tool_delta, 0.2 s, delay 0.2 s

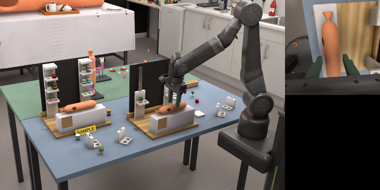R 178 694 1506, -5 100 6, -55 -7 83, 49. Base. Camera 1607, 1 40 92, 100 -3 0

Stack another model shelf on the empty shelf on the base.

R438517475500512519500 B500500500
